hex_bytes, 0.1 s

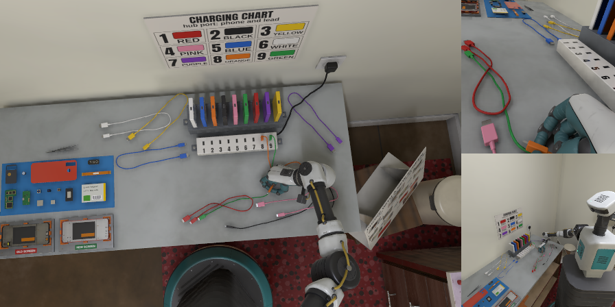R 126 1273 84, -29 87 -40, -85 -3 53, 0, tips 18 36 106, 20 53 108, 7 44 63, -10 41 57, -22 41 52. Base. Camera 2091, -1 99 17, 100 1 0

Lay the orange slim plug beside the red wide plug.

80E8027ED800800800FFE800800800800800800800800800800800800800800800800800800
